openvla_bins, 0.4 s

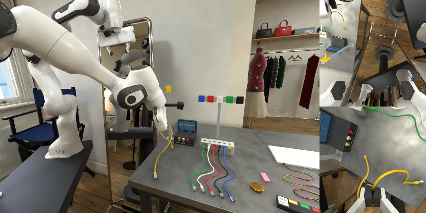R 27 77 678, 36 79 49, 1 52 -85, 2. L -225 -301 795, 11 99 13, -97 8 23, 80. Camera 1264, -4 -97 -24

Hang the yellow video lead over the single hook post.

126 67 133 152 152 146 0 128 128 128 128 128 128 255
